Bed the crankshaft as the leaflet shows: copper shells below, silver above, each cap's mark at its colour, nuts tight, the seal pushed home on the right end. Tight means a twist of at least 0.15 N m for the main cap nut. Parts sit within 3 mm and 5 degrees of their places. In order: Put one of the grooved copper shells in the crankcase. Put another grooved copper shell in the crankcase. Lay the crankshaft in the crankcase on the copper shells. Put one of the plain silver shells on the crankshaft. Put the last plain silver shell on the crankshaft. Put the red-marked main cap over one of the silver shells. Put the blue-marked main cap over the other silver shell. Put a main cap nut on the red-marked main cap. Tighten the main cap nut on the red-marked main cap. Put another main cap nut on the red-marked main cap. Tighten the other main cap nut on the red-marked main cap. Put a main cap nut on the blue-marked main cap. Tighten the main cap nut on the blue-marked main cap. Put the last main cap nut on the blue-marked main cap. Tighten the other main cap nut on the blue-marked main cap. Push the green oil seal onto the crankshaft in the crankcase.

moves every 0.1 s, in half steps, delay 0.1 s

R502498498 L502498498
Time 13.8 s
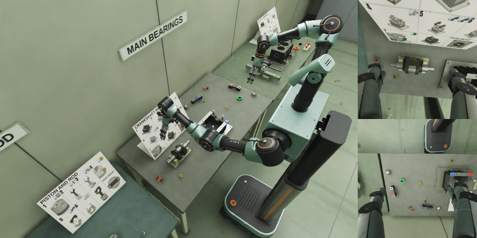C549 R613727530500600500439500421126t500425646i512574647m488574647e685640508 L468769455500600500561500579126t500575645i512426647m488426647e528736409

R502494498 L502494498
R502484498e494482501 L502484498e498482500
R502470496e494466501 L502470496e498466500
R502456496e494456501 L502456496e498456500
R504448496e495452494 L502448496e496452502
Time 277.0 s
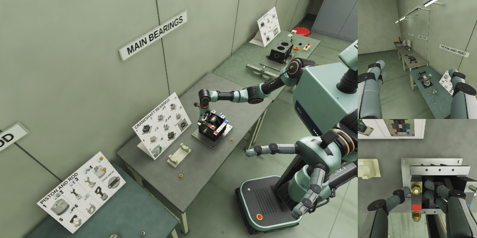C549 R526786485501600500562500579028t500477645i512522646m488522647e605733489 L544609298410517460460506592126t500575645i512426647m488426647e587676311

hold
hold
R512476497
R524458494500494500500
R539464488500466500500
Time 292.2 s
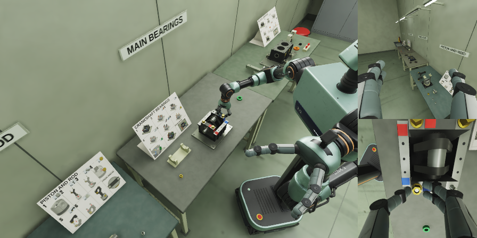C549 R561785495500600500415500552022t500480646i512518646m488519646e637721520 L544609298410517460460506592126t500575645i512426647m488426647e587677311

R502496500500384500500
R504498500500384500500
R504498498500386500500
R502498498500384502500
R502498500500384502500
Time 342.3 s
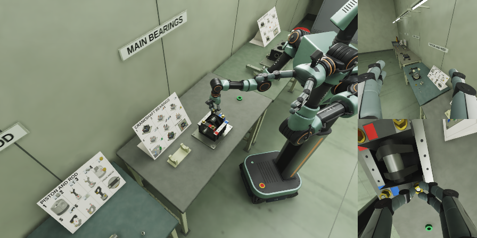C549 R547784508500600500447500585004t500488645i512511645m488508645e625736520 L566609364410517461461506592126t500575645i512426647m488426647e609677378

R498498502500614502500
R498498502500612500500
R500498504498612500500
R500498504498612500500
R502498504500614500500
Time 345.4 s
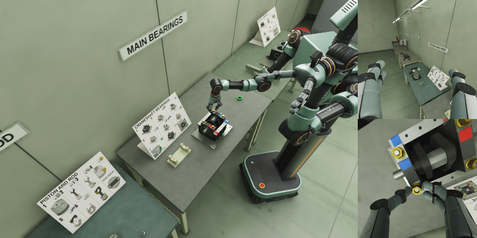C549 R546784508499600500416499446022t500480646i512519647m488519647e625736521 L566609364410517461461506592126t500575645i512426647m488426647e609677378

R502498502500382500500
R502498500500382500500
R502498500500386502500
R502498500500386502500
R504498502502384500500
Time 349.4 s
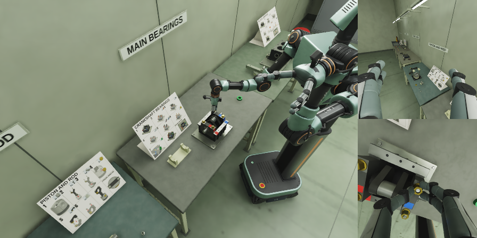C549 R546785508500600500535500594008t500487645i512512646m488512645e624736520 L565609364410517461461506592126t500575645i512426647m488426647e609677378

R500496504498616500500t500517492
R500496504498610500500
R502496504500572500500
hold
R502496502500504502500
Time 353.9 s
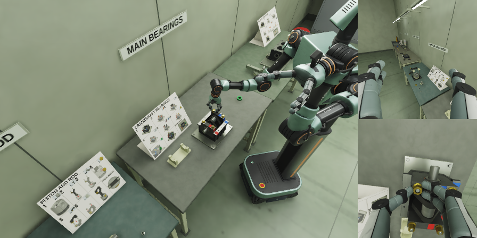C549 R546785508499600501585501448015t500484645i512516647m488515647e625736521 L565609364410517461461506592126t500575645i512426647m488426647e609677378

R502498500498540500500t500503499i500498499m500497499
R502498502498562500500t500509496i500494497m500493497
R504498502500586500500t500516492i500489495m500489495
R504498500500604500500t500513494i500491496m500491496
R504498500500612500500i500491497
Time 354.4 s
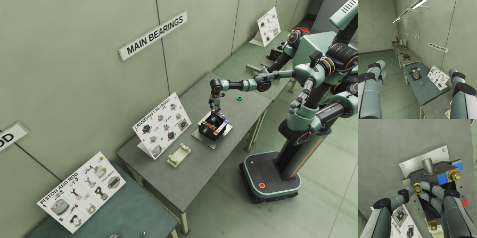C549 R546785508499600500544501410009t500486645i512513646m488511646e625736521 L565609365410517461461506592126t500575645i512426647m488426647e609677378

R504496500498614500500t500516493i500489496m500488495
R502496500498614500500t500519491i500486495m500486494
R502496500500614500500i500487495
R502496500500616500500t500518492
R502498498500614500500t500517492m500487494
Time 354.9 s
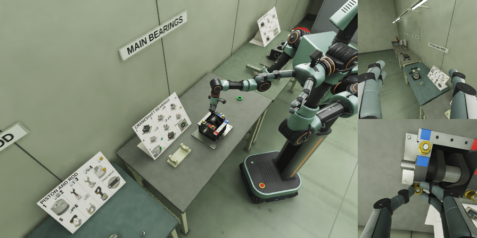C549 R546785509500600500443500418008t500487645i512513646m488511646e625736521 L566609365410517461461506592126t500575645i512426647m488426647e609677378

R500496498500616500500
R500496498500614500500t500516493i500489496m500488495
R500496500500612502500
R500496500500616502500m500489495
R500498500498614500500t500515493i500490496
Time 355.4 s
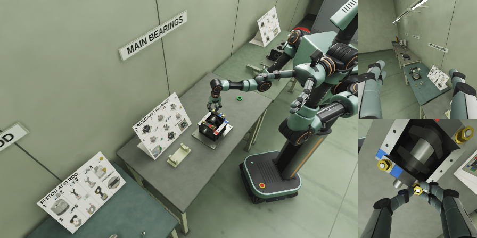C549 R546785508499600500401499510008t500486645i512512646m488511646e625736521 L566609365410517461461506592126t500575645i512426647m488426647e609677378

R498498500498616500500
R498496500500616500500
R498496500500616500500t500514494m500490496
R498498502500614502500
R498498502500614502500
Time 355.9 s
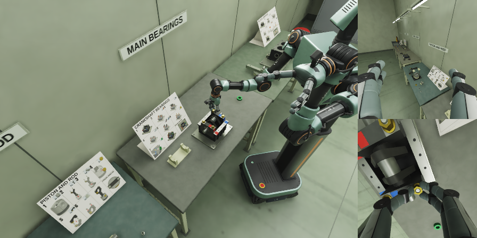C549 R546786508500600500462500593008t500486645i512512646m488511646e625736520 L566609364410517461461506592126t500575645i512426647m488426647e609677378

R498496502500612502500i500491497
R498498504498614502500
R500498504498614502500
R500498504500614500500
R500498504500610500500
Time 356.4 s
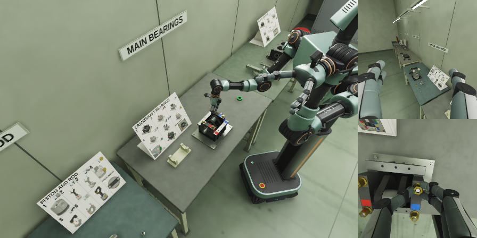C549 R546786508499600500562500578008t500486645i512512646m488511646e625736520 L565609364410517461461506592126t500575645i512426647m488426647e609677378

R500498504500570502500
R502498504500528502500t500512495
hold
Ri500492497m500490496
Rt500510496i500493497m500492497
R502498504500498500500t500504499i500497499m500497499
R502498504500494500500t500499500i500501500m500501500
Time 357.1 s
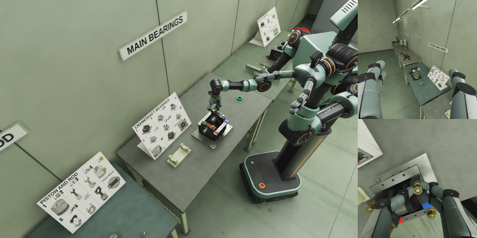C549 R546786508499600500589500545008t500486645i512512646m488511646e625736520 L565609364410517461461506592126t500575645i512426647m488426647e609677378

R502498504500490500500t500498500i500502500m500502500
R502498504500484500500t500497500i500503500m500504500
R502498502500450500500t500497500i500504500m500505500
R502498502500412500500t500497499
R502498500500394500500i500503500m500504500
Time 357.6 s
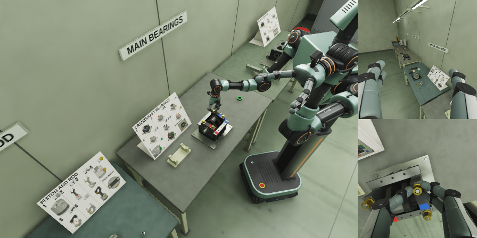C549 R546786508500600500578500562016t500482646i512516646m488514646e625736521 L565609364410517461461506592126t500575645i512426647m488426647e609677378

R502498500500390500500t500499500
R502498500500388500500
R502498500500388500500
R502498502500390500500
R502498502500388500500
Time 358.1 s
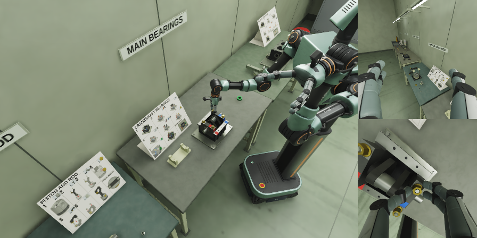C549 R546786508500600500489500599021t500480645i512519646m488518646e625736521 L565609364410517461461506592126t500575645i512426647m488426647e609677378

R502498502500390500500
R502498500500388500500
R502498500500388500500
R502498502500390500500
R502498502500388500500
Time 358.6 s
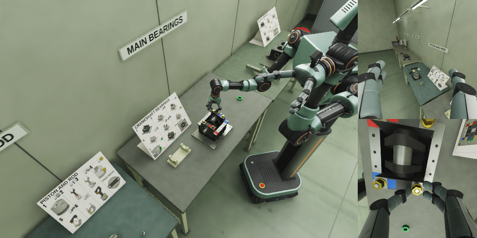C549 R546786508500600500409500541021t500480645i512519646m488518646e625736520 L565609364410517461461506592126t500575645i512426647m488426647e609677378

R502498502500390500500
R502498502500388500500
R502498502500388500500
R502498500500390500500
R502498500500390500500
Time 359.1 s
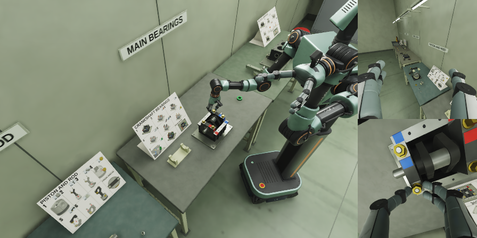C549 R546785508500600500419500441021t500480645i512519646m488518646e625736521 L565609364410517461461506592126t500575645i512426647m488426647e609677378

R502498500500388500500
R502498502502390500500
R502498502502388502500
R502498502500388500500
R504498500500388500500
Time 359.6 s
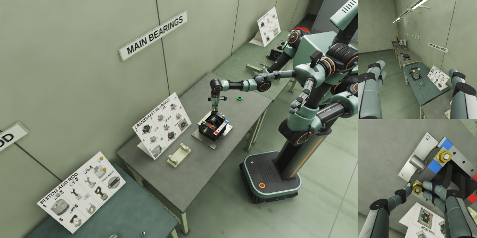C549 R546786508499600500509501400021t500480645i512519646m488518646e625736521 L565609364410517461461506592126t500575645i512426647m488426647e609677378

R502498502500388500500
R502498502500390500500
R502496504500394500500
R502496502500430500500
R502498502500474500500
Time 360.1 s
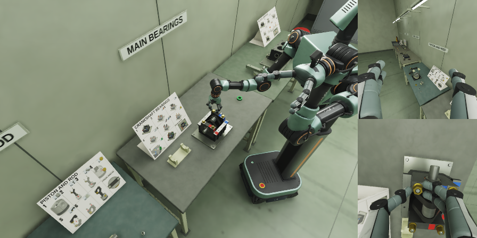C549 R546785508499600500590500457021t500480645i512519646m488518646e625736521 L565609364410517461461506592126t500575645i512426647m488426647e609677378

hold
R502498502500500500500
Rt500503500i500497500m500498500
R502500500500506500500t500505500i500495500m500496500
R502500498500512500500
R502498500500516500500t500505500i500495500m500496500
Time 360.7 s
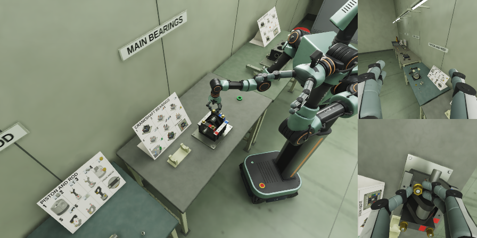C549 R546785509500600500594500466017t500483645i512516646m488517646e625736521 L565609364410517461461506592126t500575645i512426647m488426647e609677378

R502498500500518500500t500501500i500499500m500499500
R502498500500536500500t500506498i500496499m500497499
R504498500500560500500t500512494i500491496m500492497
R504498502500586500500t500514494i500490496m500491497
R504498500500606500500i500490496m500492497
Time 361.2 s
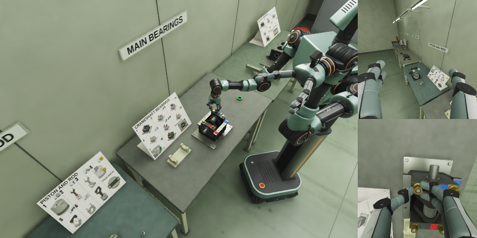C549 R546786508500600500579500439009t500486645i512513646m488512645e624736521 L565609365410517461461506592126t500575645i512426647m488426647e609677378

R504498500500614500500t500515494i500489496m500491497
R502498500500614500500t500516493i500488495m500490496
R502498500500618500500t500518492i500487495m500489496
R502498500500616500500t500517492
R502498500500616500500t500516493i500488495m500490496
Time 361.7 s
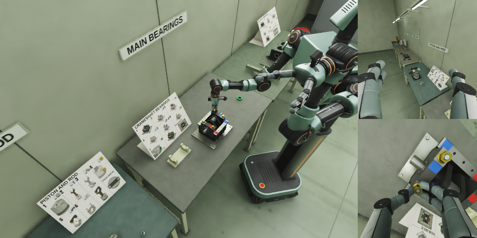C549 R546786509500600500488500401008t500487645i512512646m488512645e625736521 L566609365410517461461506592126t500575645i512426647m488426647e609677378

R502498498500614500500
R500498498500616500500
R500498500500616500500t500514493i500489495m500491496
R500498500500616500500t500514494i500490496
R500498500500618500500m500492497
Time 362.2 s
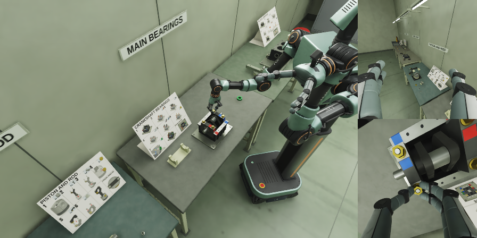C549 R546786508500600499407500464008t500486645i512512646m488512646e625736521 L566609365410517461461506592126t500575645i512426647m488426647e609677378

R498498500500618500500
R498498500500616500500
R498498500500616500500
R498498502500616500500
R498498502500616500500
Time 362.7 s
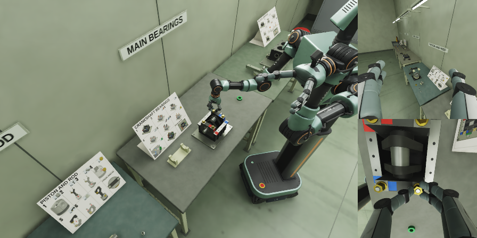C549 R546786508500600500425500566008t500486645i512512646m488512646e625736521 L566609364410517461461506592126t500575645i512426647m488426647e609677378

R498498502500614500500
R500498502500614500500
R500498504500616500500
R500498504500616500500
R500498504500616500500t500513494i500491496
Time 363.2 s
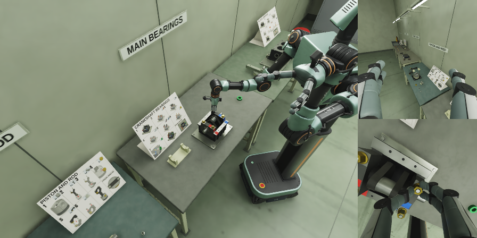C549 R546786508500600500524500597008t500486645i512512646m488512646e624736521 L565609364410517461461506592126t500575645i512426647m488426647e609677378

R500498504500618500500
R502498504500612502500
R502498504500574502500i500490496
R502498504500528500500
hold
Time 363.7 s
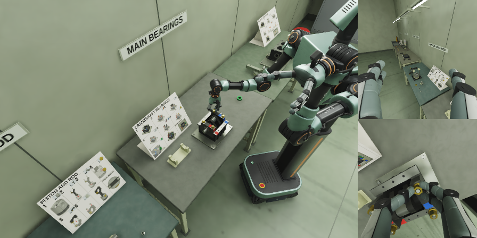C549 R546786508500600500593500537008t500486645i512512646m488512646e625736521 L565609364410517461461506592126t500575645i512426647m488426647e609677378

hold
Rt500507497i500494498m500495498
R502498504500496500500t500501500i500499500m500499500
R502498504500490500500t500499500i500501500m500501500
R502498504500480502500t500498500i500503500m500503500
R502498502500444502500t500497500i500504500m500504500
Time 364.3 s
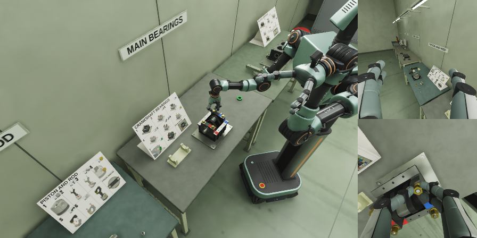C549 R546786508500600500593500537010t500485646i512513647m488512646e624736521 L566609364410517461461506592126t500575645i512426647m488426647e609677378

R504498500500408500500t500497500i500504500m500504500
R502498500500392500500t500497500m500503500
R502498500500392500500i500502500
R502498502500390500500
R502498502500388500500i500501500m500501501
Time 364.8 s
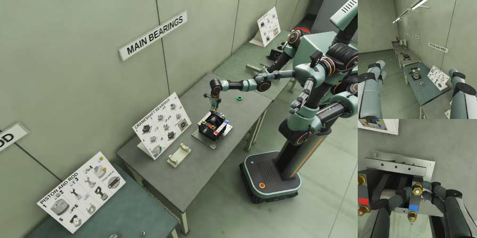C549 R546786508500600500539500592019t500481646i512517647m488517646e624736521 L565609364410517461461506592126t500575645i512426647m488426647e609677378

R502498502500388500500i500501500
R502498500498388500500m500501500
R504498500498390500500m500501500
R502498502500388502500
R502498502500390502500
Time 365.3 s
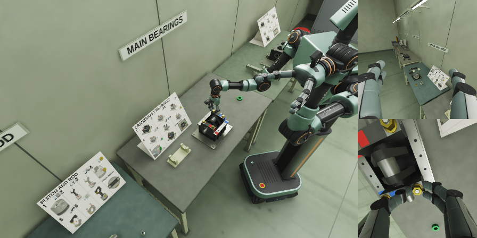C549 R546786508500600500440500580021t500480646i512519647m488518647e624736521 L565609364410517461461506592126t500575645i512426647m488426647e609677378

R502498500500390500500
R502498502500388500500
R502498502500390500500
R502498502500390500500
R502498500500390500500
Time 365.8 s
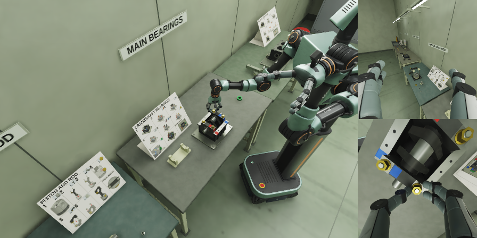C549 R546786508500600500401500488021t500480646i512519647m488519647e625736521 L565609364410517461461506592126t500575645i512426647m488426647e609677378

R502498500500390500500
R502498502500388500500
R502498502500388500500
R502498502500390500500
R502498500500388500500
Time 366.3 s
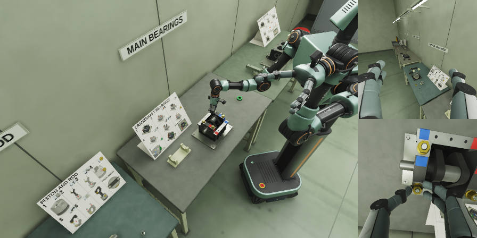C549 R546786508500600500459500409021t500480646i512519647m488519647e624736521 L565609364410517461461506592126t500575645i512426647m488426647e609677378

R502498500500388500500
R502498502500390500500
R502498502500388500500
R502498502500388500500
R504496502500396500500
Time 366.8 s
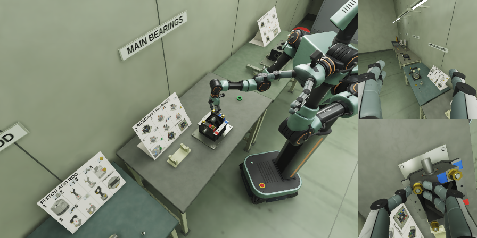C549 R546786508500600500558500419021t500480646i512519647m488519647e624736521 L565609364410517461461506592126t500575645i512426647m488426647e609677378

R504496502500434500500
R502498502
R502498502500496502500
hold
hold
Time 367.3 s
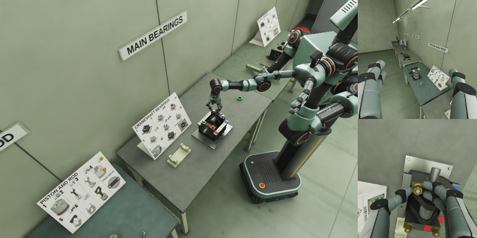C549 R546786509500600500590500457021t500480646i512519647m488519647e625736521 L565609364410517461461506592126t500575645i512426647m488426647e609677378

R502500500500510500500t500505500i500496500m500496500
R502500498500518500500i500495500m500495500
R502500498500520500500t500505500i500495500m500495500
R502498500500520500500t500501500i500499500m500499500
R502498500498538500500t500506497i500496498m500496498
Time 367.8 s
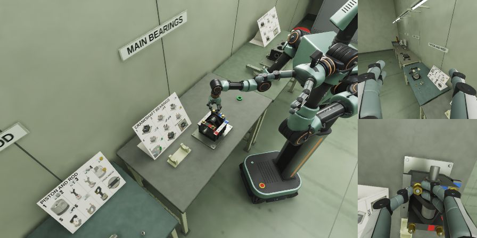C549 R546786508500600501585501448013t500484646i512515647m488515647e625736520 L565609364410517461461506592126t500575645i512426647m488426647e609677378

R502498500498562500500t500512494i500492496m500492496
R502498502500588500500t500516492i500489495m500489495
R504496502500604500500t500519491i500487495m500489496
R504496500500612500500t500521489i500485493m500487494
R504496500500612500500i500484493m500486494
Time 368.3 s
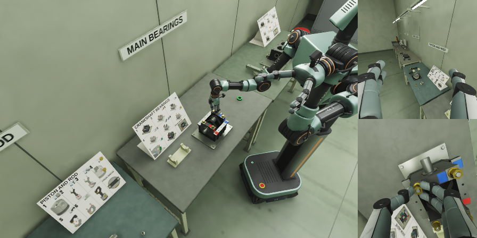C549 R546786508500600500536500407008t500487645i512513646m488511645e625736521 L565609365410517461461506592126t500575645i512426647m488426647e609677378

R504496500500614500500t500522489i500483493m500485494
R504496498500614500500t500521489
R502496498500614500500m500486494
R502496498500612500500
R502496498500612500500t500520490i500485493m500487494
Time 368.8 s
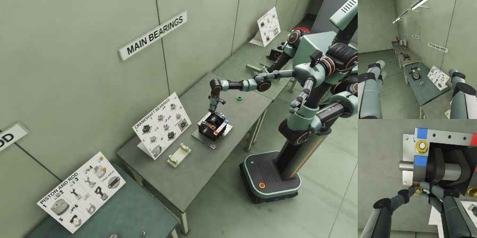C549 R546786509500600500437500422008t500487645i512513646m488511645e625736521 L566609365410517461461506592126t500575645i512426647m488426647e609676378

R500498498500612500500t500519491i500485494
R500496498500612500500m500488494
R500496498500614500500i500486494
R500498498500614500500t500519491
R498496498500614500500
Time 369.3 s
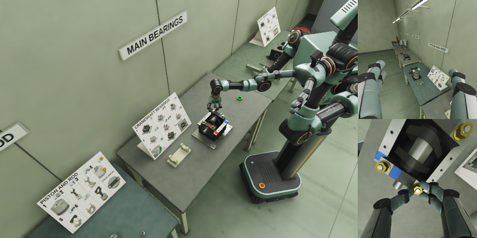C549 R546786509500600500401500516008t500486645i512513646m488511645e625736521 L566609365410517461461506592126t500575645i512426647m488426647e609677378

R498496500500614500500
R498496500500612500500t500518492i500487495m500489495
R498496500500614502500
R498496500500610502500
R498496502500586502500t500517492
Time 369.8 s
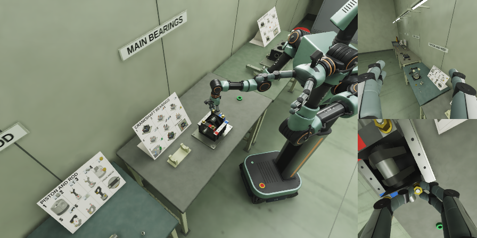C549 R546786508500600500465500594008t500486645i512513646m488511645e625736520 L566609364410517461461506592126t500575645i512426647m488426647e609677378

R498496502500556500500
R498496502498530500500
hold
Rt500516493i500488495m500489495
hold
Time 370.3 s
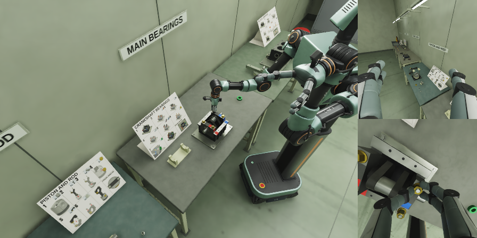C549 R546786508501600500512500599008t500487645i512513646m488511645e625736520 L566609364410517461461506592126t500575645i512426647m488426647e609677378

R498498504500498502500t500512495i500491496m500492496
Rt500504499i500497499m500497499
R498496504500494502500t500499500i500501500m500501500
R498496504500490500500t500498500i500502500m500502500
R498498504500486500500t500497499i500503500m500504500
R498496504500476502500t500497499i500504500m500505500
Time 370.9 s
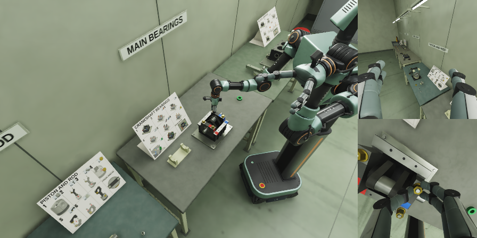C549 R546786508500600500508500600011t500484645i512514646m488512645e625736521 L566609364410517461461506592126t500575645i512426647m488426647e609677378

R501494506500470502500i500503500
R500494504500478502500t500499500
hold
R502498502500498500500
hold
